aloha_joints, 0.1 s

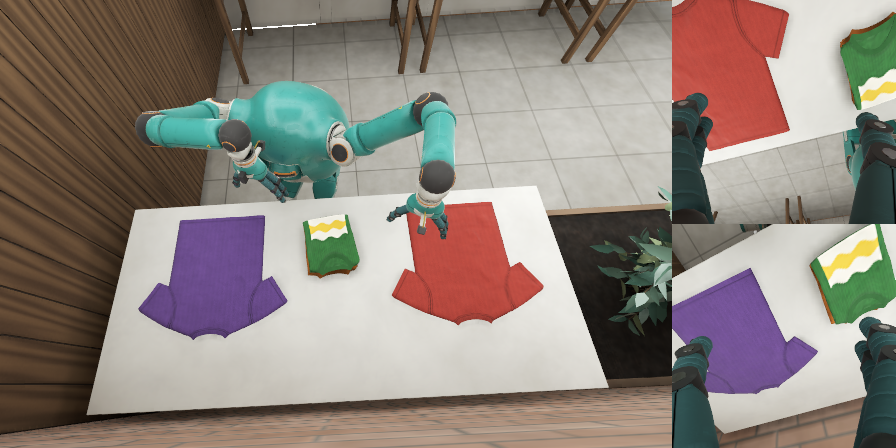R joints 156 36 -72 84 128 -105 -1, 367 61 1132, 0 0 -100, 0 100 0, 126, tips 0 -75 146, 12 74 147, -12 74 147. L joints 58 139 -21 84 -48 105 -94, 348 518 1124, 0 0 -100, 0 -100 0, 126, tips 0 75 145, 12 -74 147, -12 -74 147. Torso joints 353. Base. Camera 783 453 1963, -40 -16 -90, -30 95 -4
[1.012, 2.426, -0.374, 1.471, -0.835, 1.841, -1.646, 1.00, 0.000, 0.075, 0.145, 0.012, -0.074, 0.147, -0.012, -0.074, 0.147, 2.730, 0.636, -1.259, 1.458, 2.236, -1.829, -0.015, 1.00, 0.000, -0.075, 0.146, 0.012, 0.074, 0.147, -0.012, 0.074, 0.147, 0.353, 0.000, 0.000, 0.000]

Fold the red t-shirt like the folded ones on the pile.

[1.014, 2.426, -0.377, 1.472, -0.836, 1.841, -1.647, 1.00, 0.000, 0.075, 0.145, 0.012, -0.074, 0.147, -0.012, -0.074, 0.147, 2.730, 0.635, -1.259, 1.458, 2.237, -1.829, -0.014, 1.00, 0.000, -0.075, 0.146, 0.012, 0.074, 0.147, -0.012, 0.074, 0.147, 0.353, 0.000, 0.000, 0.071]
